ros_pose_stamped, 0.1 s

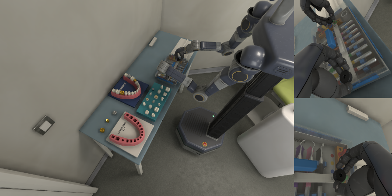R 467 -155 74, 0 0 -100, 89 -45 0, 21, tips 15 27 124, 25 64 125, 6 63 124, -9 42 57, -22 41 51. L 472 70 74, 0 0 -100, -3 100 0, 22, tips 14 -28 124, 24 -65 125, 6 -66 125, -9 -42 56, -22 -41 51. Base. Camera 253 869 1025, 24 -48 -84, -89 -45 0
right_pose: {position: {x: 0.4673, y: -0.1553, z: 0.0744}, orientation: {x: 0.853, y: 0.523, z: 0.001, w: 0.000}}
right_gripper: {position: 0.0212}
right_thumb: {thumb_x: 0.0146, thumb_y: 0.0275, thumb_z: 0.1239}
right_index: {index_x: 0.0247, index_y: 0.0644, index_z: 0.1253}
right_middle: {middle_x: 0.0060, middle_y: 0.0630, middle_z: 0.1244}
right_ring: {ring_x: -0.0094, ring_y: 0.0419, ring_z: 0.0569}
right_little: {little_x: -0.0216, little_y: 0.0413, little_z: 0.0514}
left_pose: {position: {x: 0.4719, y: 0.0702, z: 0.0744}, orientation: {x: 0.017, y: -1.000, z: 0.000, w: 0.002}}
left_gripper: {position: 0.0223}
left_thumb: {thumb_x: 0.0142, thumb_y: -0.0282, thumb_z: 0.1244}
left_index: {index_x: 0.0239, index_y: -0.0653, index_z: 0.1251}
left_middle: {middle_x: 0.0065, middle_y: -0.0657, middle_z: 0.1253}
left_ring: {ring_x: -0.0093, ring_y: -0.0419, ring_z: 0.0564}
left_little: {little_x: -0.0217, little_y: -0.0414, little_z: 0.0511}
base: {forward: 0.0000, left: 0.0000, turn_left: 0.000}

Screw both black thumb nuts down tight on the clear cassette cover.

right_pose: {position: {x: 0.4672, y: -0.1551, z: 0.0751}, orientation: {x: 0.728, y: 0.685, z: 0.000, w: 0.000}}
right_gripper: {position: 0.0269}
right_thumb: {thumb_x: 0.0146, thumb_y: 0.0245, thumb_z: 0.1239}
right_index: {index_x: 0.0247, index_y: 0.0684, index_z: 0.1253}
right_middle: {middle_x: 0.0060, middle_y: 0.0670, middle_z: 0.1244}
right_ring: {ring_x: -0.0092, ring_y: 0.0419, ring_z: 0.0568}
right_little: {little_x: -0.0210, little_y: 0.0405, little_z: 0.0522}
left_pose: {position: {x: 0.4706, y: 0.0696, z: 0.0740}, orientation: {x: 0.224, y: -0.975, z: -0.004, w: 0.002}}
left_gripper: {position: 0.0283}
left_thumb: {thumb_x: 0.0150, thumb_y: -0.0261, thumb_z: 0.1243}
left_index: {index_x: 0.0239, index_y: -0.0693, index_z: 0.1261}
left_middle: {middle_x: 0.0065, middle_y: -0.0697, middle_z: 0.1253}
left_ring: {ring_x: -0.0092, ring_y: -0.0419, ring_z: 0.0563}
left_little: {little_x: -0.0214, little_y: -0.0412, little_z: 0.0515}
